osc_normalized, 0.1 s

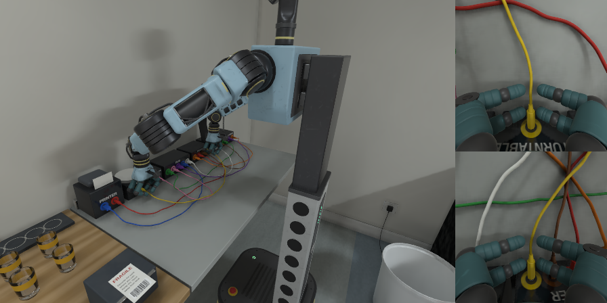R 453 -163 20, -4 11 -99, 0 99 11, 13, tips 19 -15 109, 19 15 109, -19 15 109, -19 -15 109. L 458 302 19, -3 0 -100, 2 100 0, 13, tips 19 15 109, 19 -15 109, -19 -15 109, -19 15 109. Base. Camera -232 823 566, 47 -79 -40, -85 -52 2

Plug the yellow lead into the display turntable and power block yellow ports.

[-0.014, -0.004, -0.012, 0.000, 0.000, 0.000, 0.82, 0.000, -0.011, 0.011, 0.000, 0.019, 0.013, 0.000, 0.018, 0.012, 0.000, -0.018, 0.012, -0.013, 0.001, -0.013, 0.000, 0.000, 0.000, 0.76, 0.000, 0.000, 0.000, 0.000, 0.000, 0.000, 0.000, 0.000, 0.000, 0.000, 0.000, 0.000, 0.000, 0.000, 0.000]
